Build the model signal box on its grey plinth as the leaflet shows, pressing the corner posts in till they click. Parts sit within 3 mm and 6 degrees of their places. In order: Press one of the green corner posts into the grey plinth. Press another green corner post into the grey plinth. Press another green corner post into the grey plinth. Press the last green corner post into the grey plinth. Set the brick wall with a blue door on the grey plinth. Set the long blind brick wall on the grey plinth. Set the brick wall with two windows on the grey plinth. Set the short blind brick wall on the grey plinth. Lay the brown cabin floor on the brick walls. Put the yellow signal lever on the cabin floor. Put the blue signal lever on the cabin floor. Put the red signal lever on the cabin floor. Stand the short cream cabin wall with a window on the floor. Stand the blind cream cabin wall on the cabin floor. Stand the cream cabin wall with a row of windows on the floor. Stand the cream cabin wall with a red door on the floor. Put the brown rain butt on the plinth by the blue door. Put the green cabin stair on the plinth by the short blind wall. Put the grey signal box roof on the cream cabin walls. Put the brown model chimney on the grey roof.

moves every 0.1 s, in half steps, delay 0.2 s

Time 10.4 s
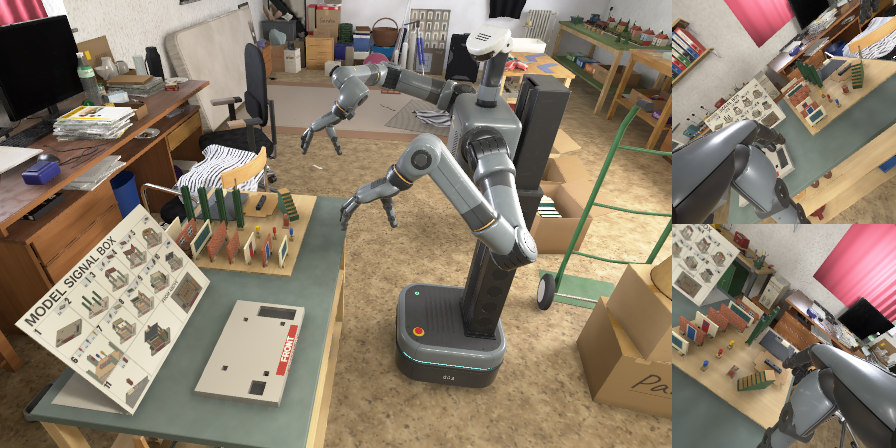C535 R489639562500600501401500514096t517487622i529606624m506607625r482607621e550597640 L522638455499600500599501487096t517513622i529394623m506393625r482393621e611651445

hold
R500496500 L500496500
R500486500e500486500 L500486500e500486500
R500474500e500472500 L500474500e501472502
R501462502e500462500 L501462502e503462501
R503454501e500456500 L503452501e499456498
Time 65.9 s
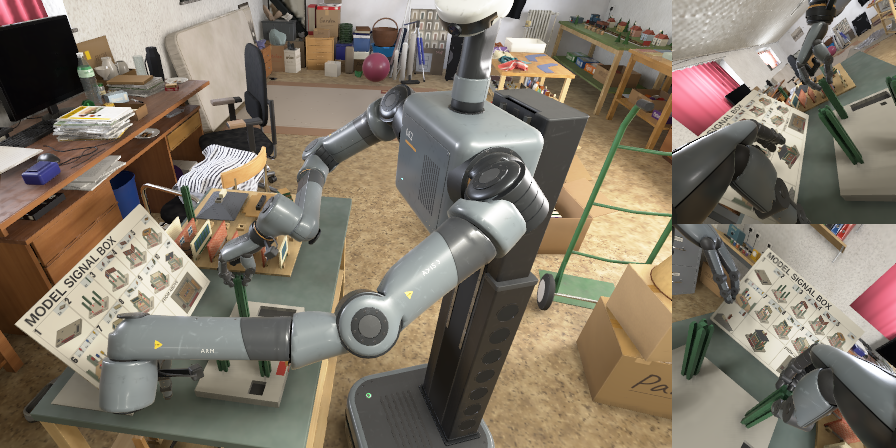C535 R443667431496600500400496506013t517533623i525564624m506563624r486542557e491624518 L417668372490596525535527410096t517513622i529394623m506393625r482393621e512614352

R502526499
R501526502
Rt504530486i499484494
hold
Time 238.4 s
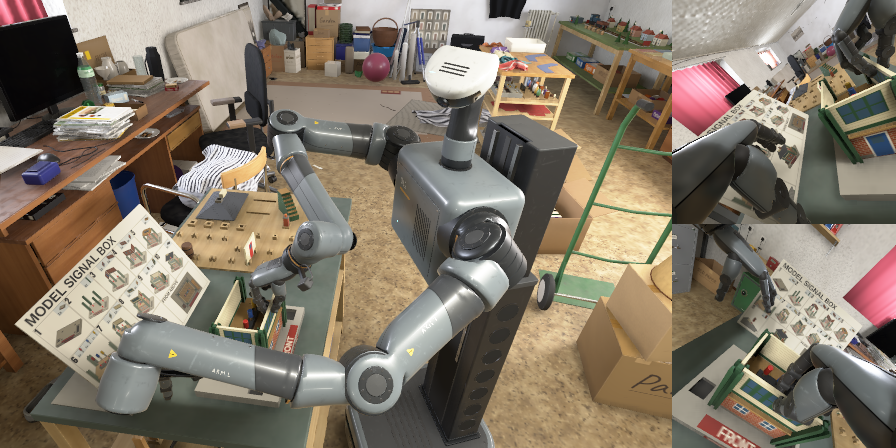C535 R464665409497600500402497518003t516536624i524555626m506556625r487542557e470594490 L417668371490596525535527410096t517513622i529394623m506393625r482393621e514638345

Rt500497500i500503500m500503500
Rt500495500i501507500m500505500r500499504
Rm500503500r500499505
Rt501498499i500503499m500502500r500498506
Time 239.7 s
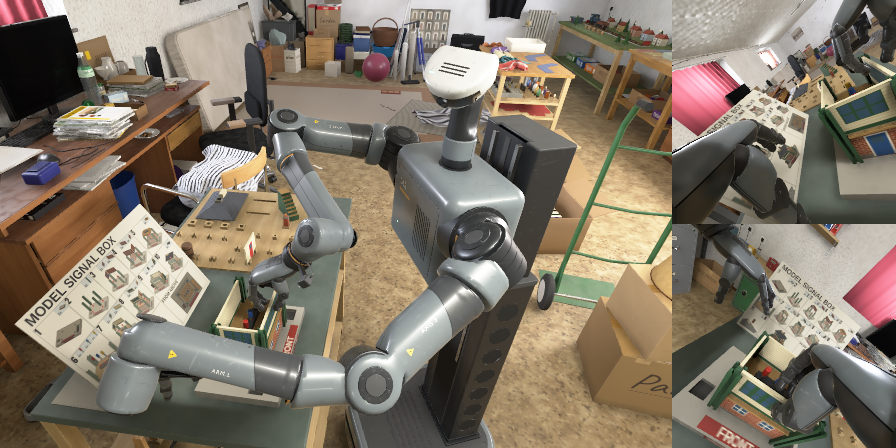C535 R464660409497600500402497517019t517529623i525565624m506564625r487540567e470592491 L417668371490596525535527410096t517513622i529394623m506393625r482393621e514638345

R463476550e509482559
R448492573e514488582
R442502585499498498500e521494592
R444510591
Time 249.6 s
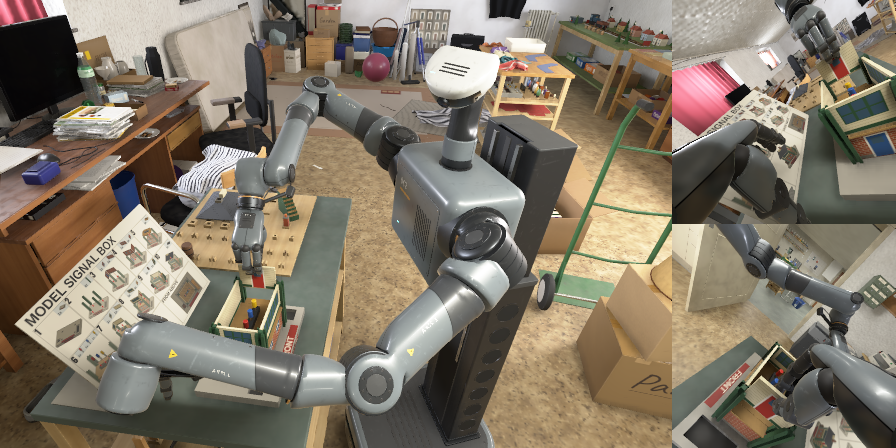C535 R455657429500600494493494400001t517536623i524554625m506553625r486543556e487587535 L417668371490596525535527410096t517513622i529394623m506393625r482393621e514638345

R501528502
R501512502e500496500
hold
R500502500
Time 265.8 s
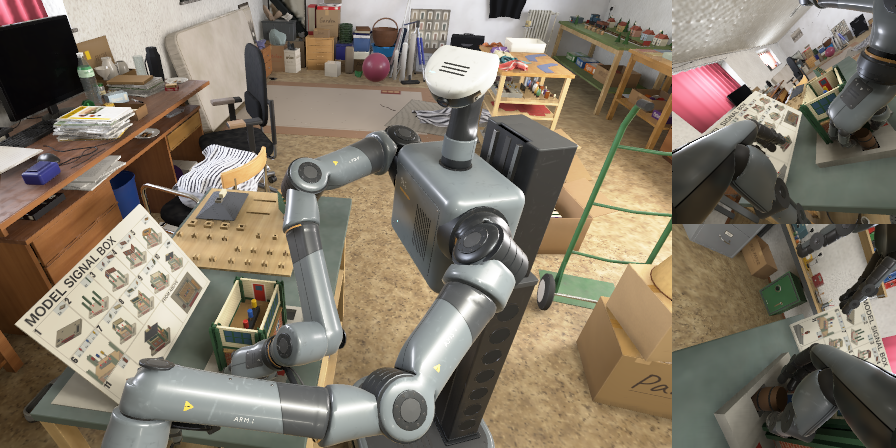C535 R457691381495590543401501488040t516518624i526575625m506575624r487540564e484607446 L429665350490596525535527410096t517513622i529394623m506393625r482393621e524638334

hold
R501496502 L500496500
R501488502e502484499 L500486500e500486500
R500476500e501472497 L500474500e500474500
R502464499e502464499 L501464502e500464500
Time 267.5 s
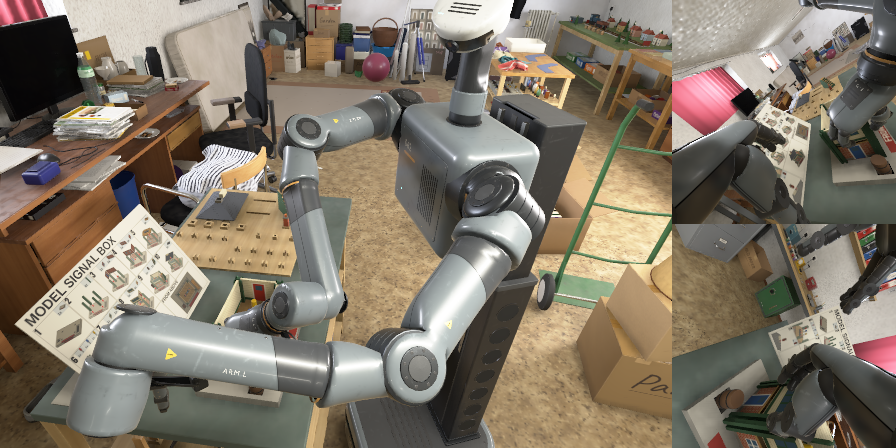C535 R457663381495590543401501488040t516518624i526575625m506575624r487540566e483579447 L429638350490596525535527410096t517513622i529394623m506393625r482393621e524611334

R500462500e500462500 L500462500e500460500
R500462500e500460500 L500462500e500460500
R501466502e502462499 L501466502e501462502
R500476500e501470497 L501474502e501468502
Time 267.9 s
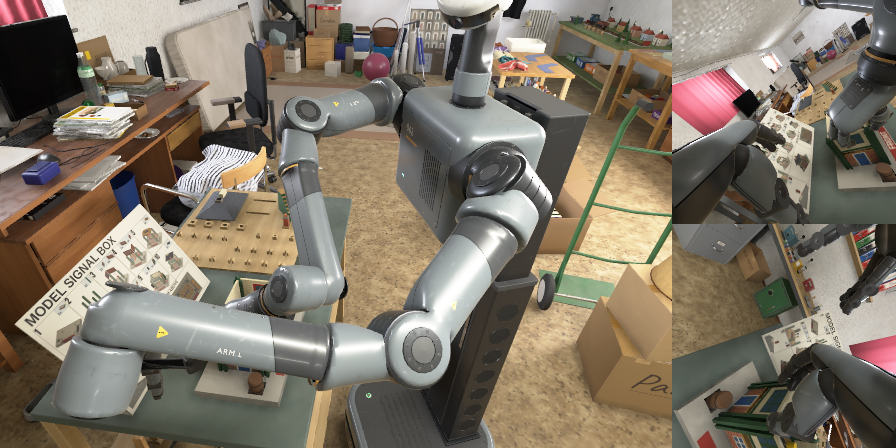C535 R457655381495590543401501488040t516518624i526575625m506575624r487540566e483570447 L429630350490596525535527410096t517513622i529394623m506393625r482393621e524602334

R502490499
L500498500
R498498501
hold
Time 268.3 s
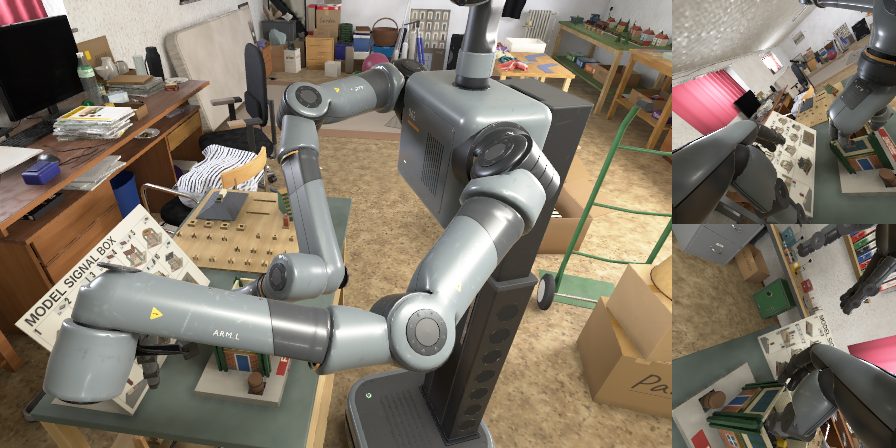C535 R457651381495590543401501488040t516518624i526575625m506575624r487540566e484567446 L429625350490596525535527410096t517513622i529394623m506393625r482393621e524598334

hold
R503498525498502501500t500499500i500502500m500502500
R500496551496506501500t500493500i501508500m500507500
R497500578494510500500t500491500i501509500m500508500
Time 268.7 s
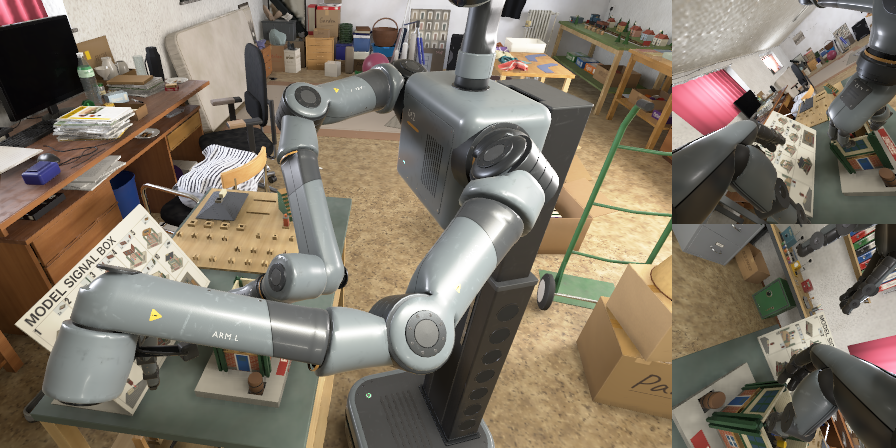C535 R457651382495590543401501488041t516518624i526575625m506575624r487540566e482566448 L429625350490596525535527410096t517513622i529394623m506393625r482393621e524598334

R496504599493514498500m500506500e460472577
R495506608493516498500e464472582
R497508608493518498500e469482584
R497510608492518501500e475484588
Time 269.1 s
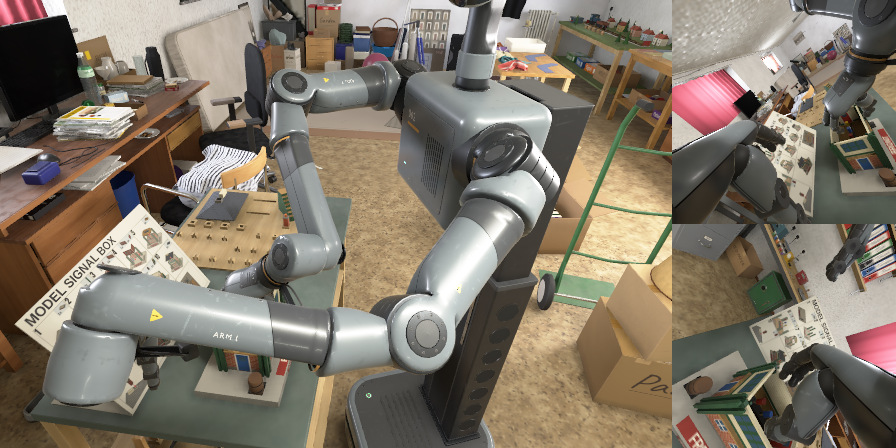C535 R457651400498592539400500496057t516510624i527584625m506583624r487540566e474560464 L429625350490596525535527410096t517513622i529394623m506393625r482393621e524598334

R498510610492518501500e482482590
R498510610492520501500
R497510608492520501500
R497510608492520501500e501490589
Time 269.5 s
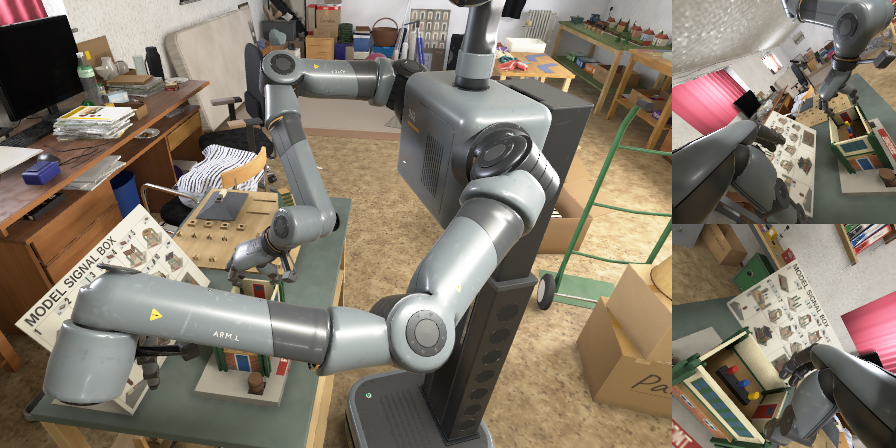C535 R456653424503595532400500510058t516509624i527584625m506584624r487540566e470557484 L429625350490596525535527410096t517513622i529394623m506393625r482393621e524598334

R497512608492520501500e507488589
R498512610492520501500e515490593
R500512609491520503500e522492594
R499512607491520503500e530498598
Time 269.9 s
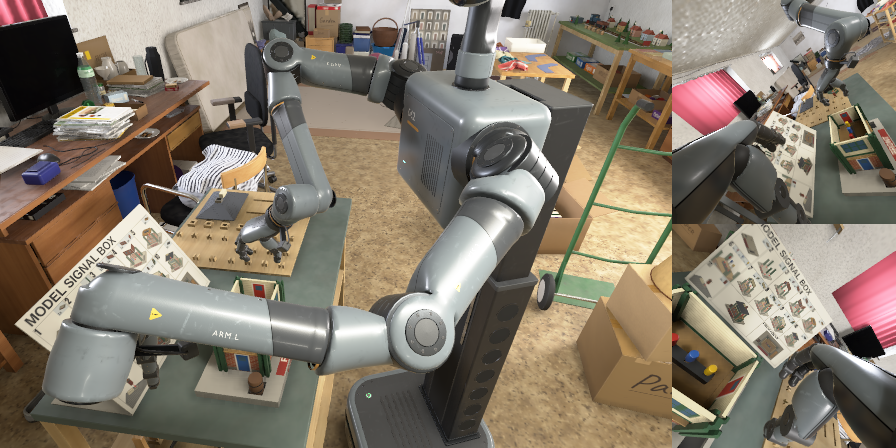C535 R456656448506597524403500525058t516509624i527584625m506584624r487540566e471554505 L429625350490596525535527410096t517513622i529394623m506393625r482393621e524598334

R497512608491522503500e542516606
R498512610491522503500e556524616
R500514609491520505500e567526612
R500514609491520505500e575518598
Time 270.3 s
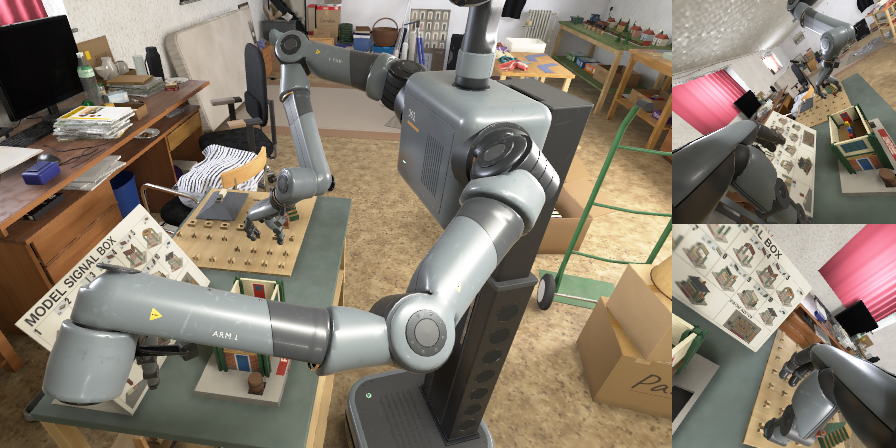C535 R456659471507599515408500540058t516509624i527584625m506584624r487540566e480557529 L429625350490596525535527410096t517513622i529394623m506393625r482393621e524598334

R498514610491522505500e577506582
R499512607492520507500
R499514607492520507500
R499516607492520507500
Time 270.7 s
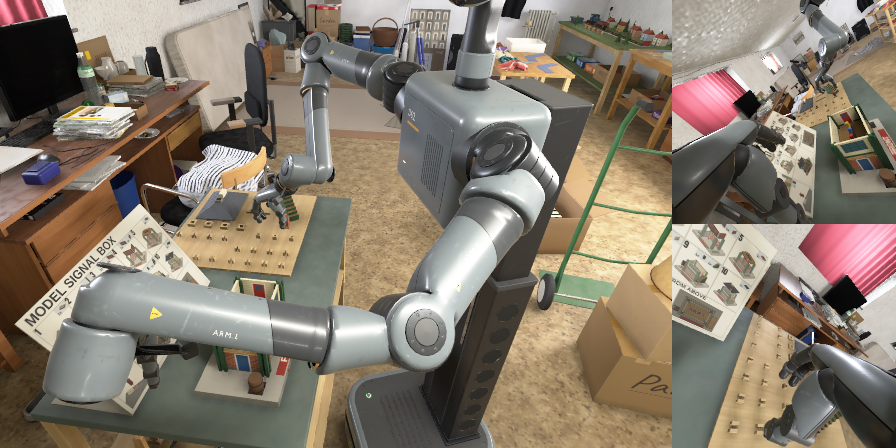C535 R455662495505600507416500554058t516509624i527584625m506584624r487540566e497558548 L429625350490596525535527410096t517513622i529394623m506393625r482393621e524598334

R500516609494520507500
R500516609494520507500
R501516606492520507500
R500516604492518507500
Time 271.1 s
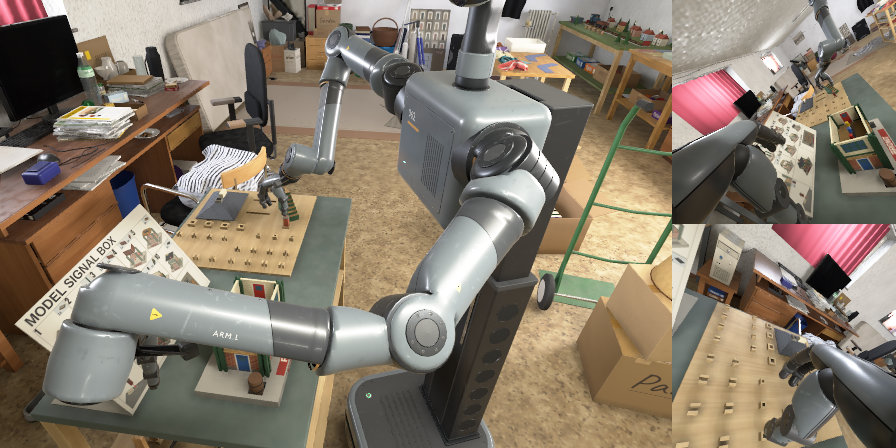C535 R455665518500600501425499566058t516509624i527584625m506584624r487540566e512556557 L429625350490596525535527410096t517513622i529394623m506393625r482393621e524598334

R498518605495518508500
R499520607495518508500
R501520606494518507500
R500522603496516506500
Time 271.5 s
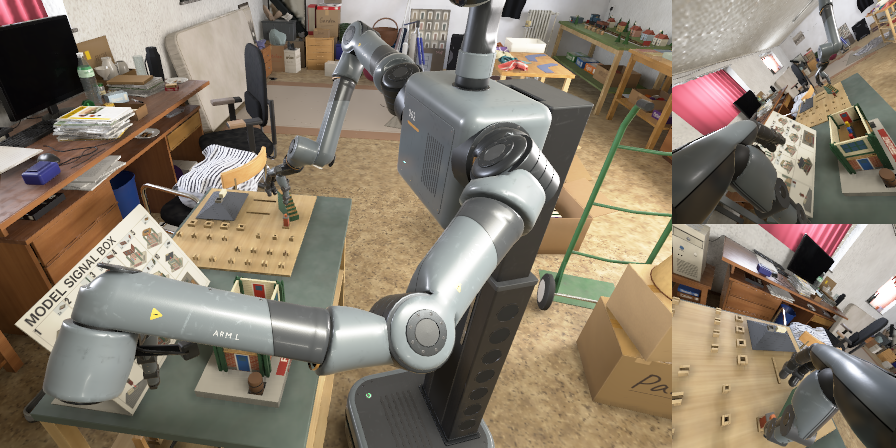C535 R455669542494600496435499576058t516509624i527584625m506584624r487540566e521553559 L429625350490596525535527410096t517513622i529394623m506393625r482393621e524598334

R499524596496514508500
R500526575498512505500
R502522551499508503500
R500512523499504503500
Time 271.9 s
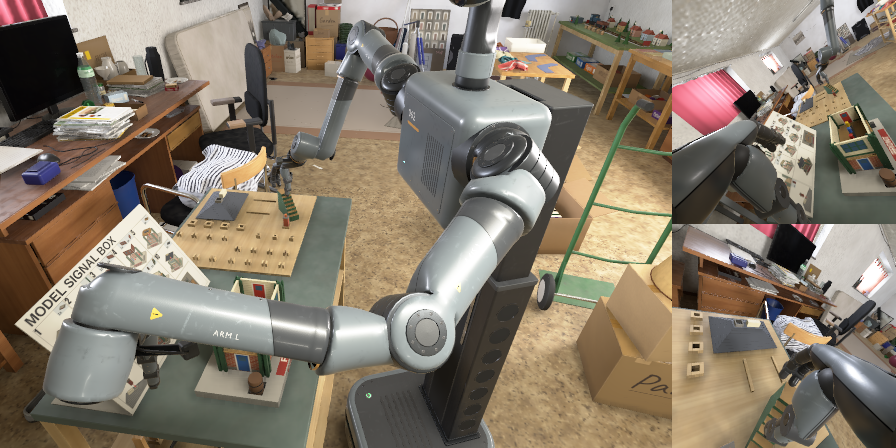C535 R455675563489599493445499583058t516509624i527584625m506584624r487540566e522554560 L429625350490596525535527410096t517513622i529394623m506393625r482393621e524598334

hold
hold
hold
R503514501
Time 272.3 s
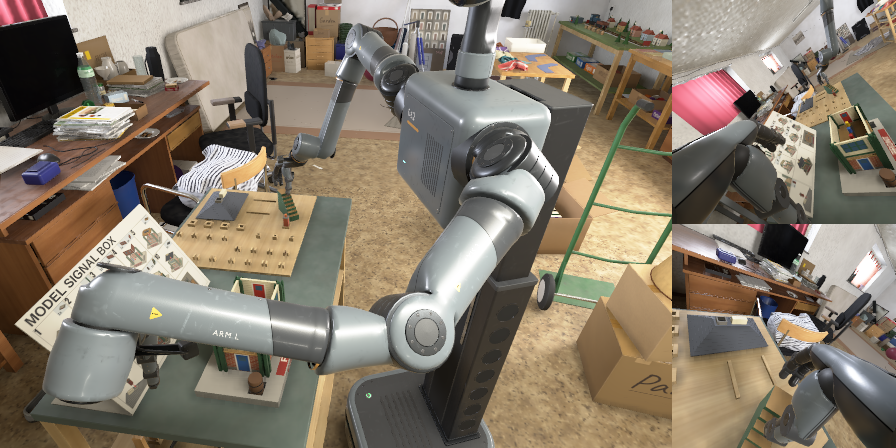C535 R455677568488599493447500585058t516509624i527584625m506584624r487540566e521555560 L429625350490596525535527410096t517513622i529394623m506393625r482393621e524598334

R504528505502502499500
R503532503e487524500
R502530499e494522502
R503518501
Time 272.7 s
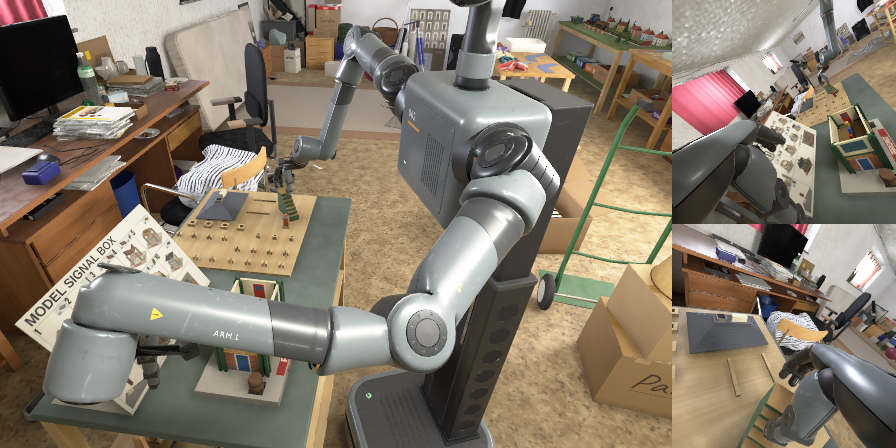C535 R455681569488599494447499585058t516509624i527584625m506584624r487540566e519558560 L429625350490596525535527410096t517513622i529394623m506393625r482393621e524598334

hold
hold
Rt501505500i500497500m500497500
Rt501507500i499495500m500495500
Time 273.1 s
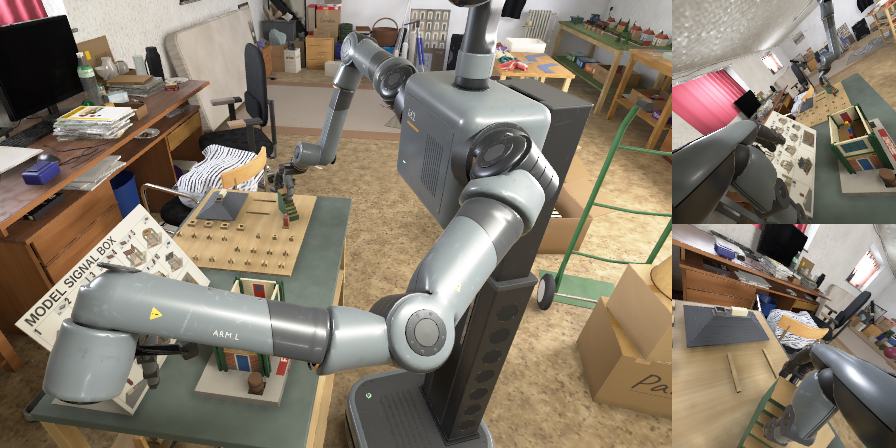C535 R455684569488599494448499585058t516509624i527584625m506584624r487540566e518560560 L429625350490596525535527410096t517513622i529394623m506393625r482393621e524598334

Ri499495500m500495500
Rt500504500i500495500m500495500
Rt500499500i500495500m500495500
Ri500495500m500498500
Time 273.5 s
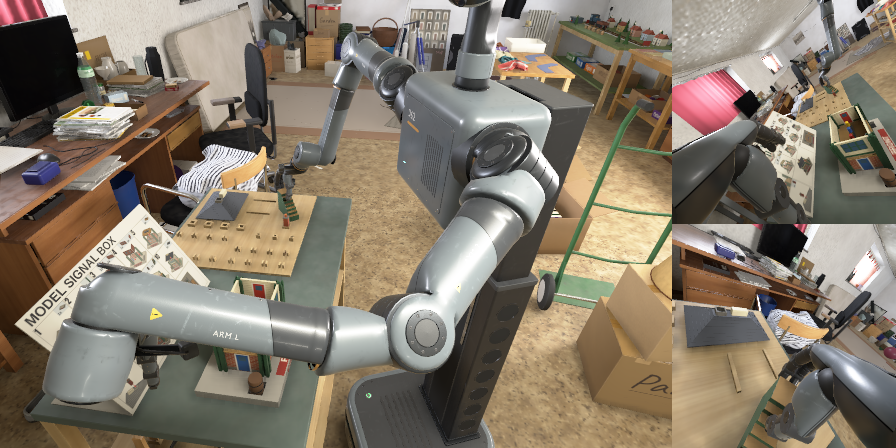C535 R455684569488599494448499585047t517515624i526579625m506579625r487540566e518560560 L429625350490596525535527410096t517513622i529394623m506393625r482393621e524598334

Rt500506499i500498500m500498499
Rt501521497i500494499m500493498r500501498
Rt502532492i499489497m500487496r500500497
Rt503534491i499486497m500485495r500500497
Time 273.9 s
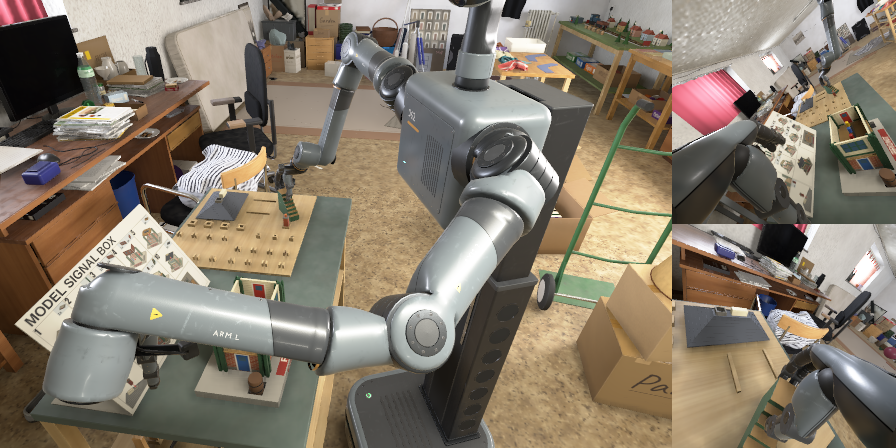C535 R455684569488599494448499585046t517514624i526576625m506576624r487540566e518560560 L429625350490596525535527410096t517513622i529394623m506393625r482393621e524598334

R502498499t504535490i499484497m500483495r500500497
R500488500r500500497
R500478500t505534490i499483497m500482495r500500497
R500480500r500500497
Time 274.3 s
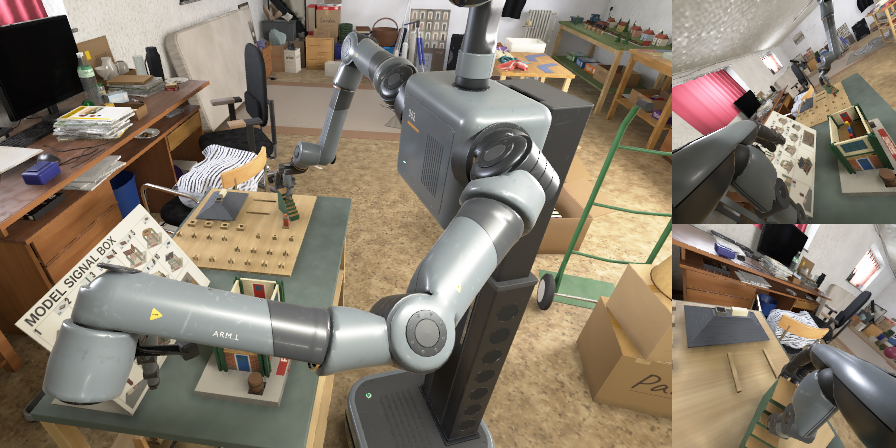C535 R455683568488599494448499585041t516518623i526576624m506576624r487540562e519560560 L429625350490596525535527410096t517513622i529394623m506393625r482393621e524598334

hold
Rr500501497
hold
R500496500
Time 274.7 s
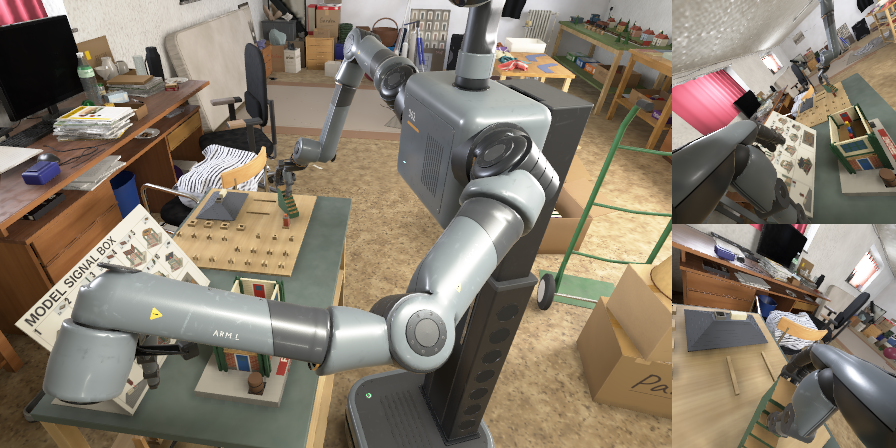C535 R455680568488599494448499585041t517517624i526575625m506575624r487540559e520558560 L429625350490596525535527410096t517513622i529394623m506393625r482393621e524598334

R501472497500496500500r500501499
R500446489500492500500
R502426470500488500500
R501418446500486500500
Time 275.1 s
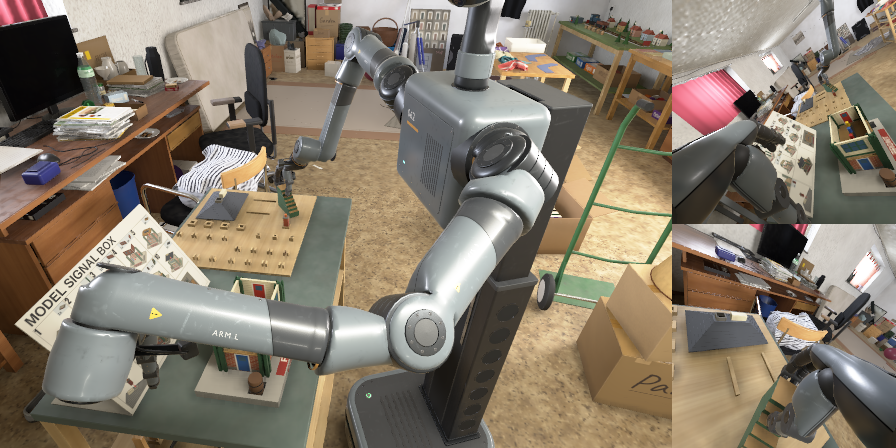C535 R455676568488599494446499584041t517517624i526575625m506575624r487542557e524554560 L429625350490596525535527410096t517513622i529394623m506393625r482393621e524598334

R501428423500484500500
R499448406499480498500
R498468398499480498500
R499480394498480501500
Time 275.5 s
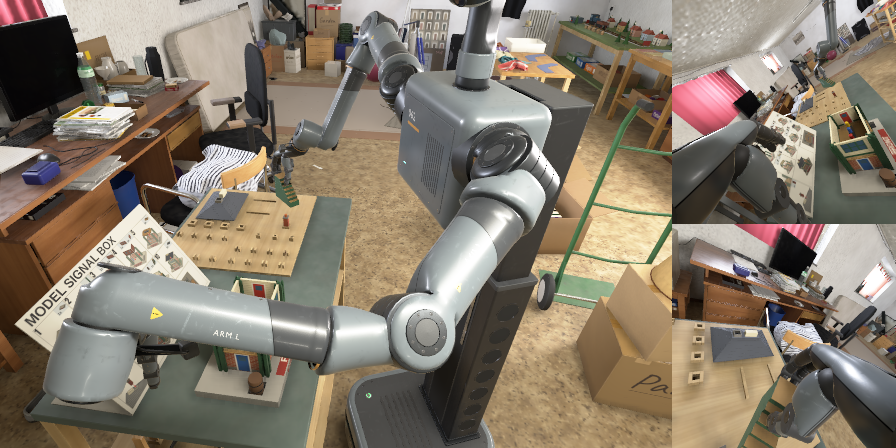C535 R456661554489599492437499577041t517517624i526575625m506575624r487542557e532546560 L429625350490596525535527410096t517513622i529394623m506393625r482393621e524598334

R500490391498480501500
R500496391500480500500
R500502391500478500500
R500508391497478499500
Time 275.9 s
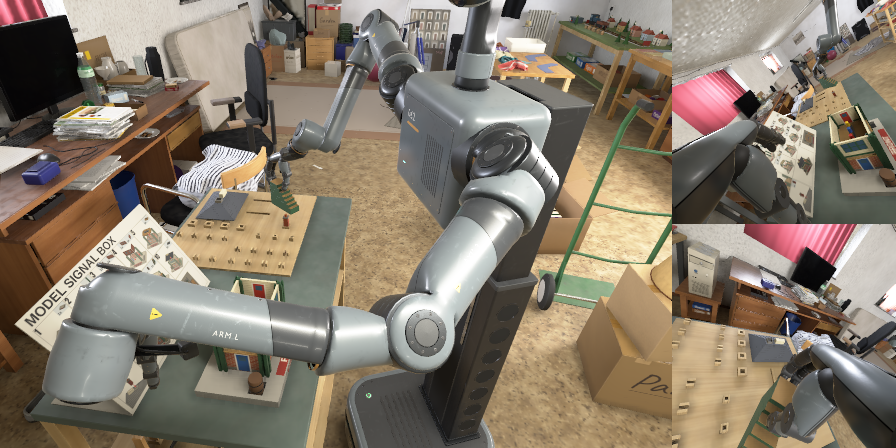C535 R455657531490599491426499567041t517517624i526575625m506575624r487542557e528549560 L429625350490596525535527410096t517513622i529394623m506393625r482393621e524598334

R500512391497478499500
R500514391500478500500e436544488
R500516391500480500500e425546477
R500518391498480501500
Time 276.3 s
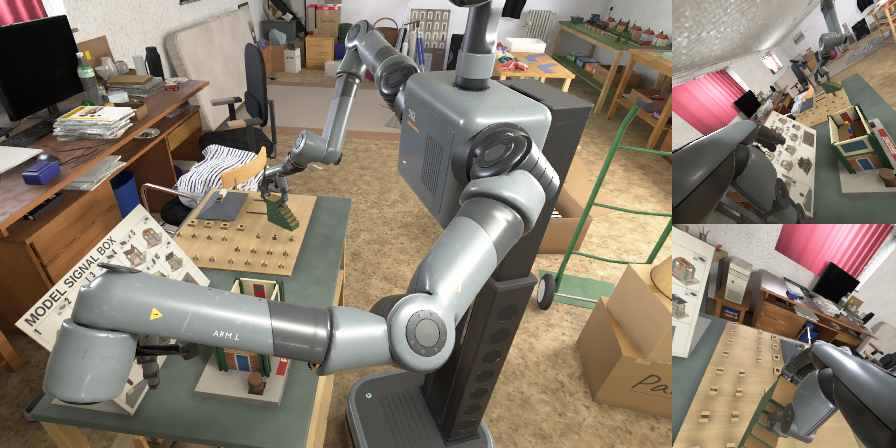C535 R456659507492599489415500553041t517517624i526575625m506575624r487542557e516557559 L429625350490596525535527410096t517513622i529394623m506393625r482393621e524598334

R501522393497478499500
R501524393499478498500
R499526394500480500500
R502528395500480500500e433554440
